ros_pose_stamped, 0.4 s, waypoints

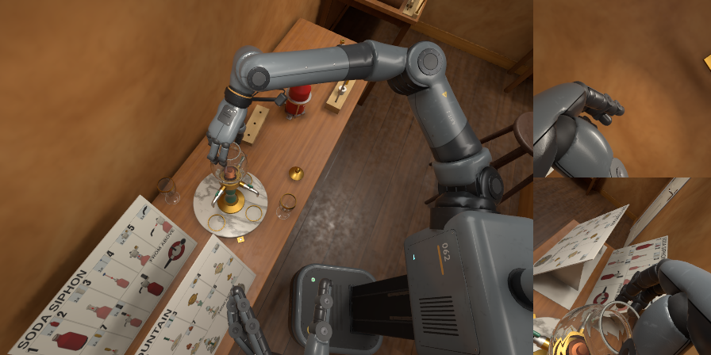R 606 -291 379, 0 0 -100, 45 89 0, 57, tips 17 10 123, 27 84 125, 6 84 125, -13 40 66. L 478 54 616, 20 -98 7, -98 -20 -2, 96, tips 17 13 122, 29 -106 123, 6 -107 125, -18 -107 121. Base. Camera 537 85 1012, -5 -44 -90, -99 -10 10
right_pose: {position: {x: 0.6056, y: -0.2915, z: 0.3787}, orientation: {x: -0.233, y: -0.972, z: 0.000, w: 0.000}}
right_gripper: {position: 0.0573}
right_thumb: {thumb_x: 0.0168, thumb_y: 0.0099, thumb_z: 0.1235}
right_index: {index_x: 0.0269, index_y: 0.0839, index_z: 0.1250}
right_middle: {middle_x: 0.0056, middle_y: 0.0835, middle_z: 0.1250}
right_ring: {ring_x: -0.0131, ring_y: 0.0401, ring_z: 0.0663}
left_pose: {position: {x: 0.4781, y: 0.0540, z: 0.6161}, orientation: {x: 0.526, y: -0.437, z: 0.569, w: 0.458}}
left_gripper: {position: 0.0960}
left_thumb: {thumb_x: 0.0169, thumb_y: 0.0126, thumb_z: 0.1220}
left_index: {index_x: 0.0291, index_y: -0.1060, index_z: 0.1235}
left_middle: {middle_x: 0.0056, middle_y: -0.1069, middle_z: 0.1246}
left_ring: {ring_x: -0.0180, ring_y: -0.1070, ring_z: 0.1210}
base: {forward: 0.0000, left: 0.0000, turn_left: 0.000}

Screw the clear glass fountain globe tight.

right_pose: {position: {x: 0.6043, y: -0.2905, z: 0.3797}, orientation: {x: -0.223, y: -0.975, z: 0.002, w: -0.001}}
right_gripper: {position: 0.0570}
right_thumb: {thumb_x: 0.0166, thumb_y: 0.0097, thumb_z: 0.1239}
right_index: {index_x: 0.0269, index_y: 0.0841, index_z: 0.1250}
right_middle: {middle_x: 0.0056, middle_y: 0.0833, middle_z: 0.1250}
right_ring: {ring_x: -0.0133, ring_y: 0.0399, ring_z: 0.0662}
left_pose: {position: {x: 0.4767, y: 0.0545, z: 0.6167}, orientation: {x: 0.525, y: -0.437, z: 0.569, w: 0.458}}
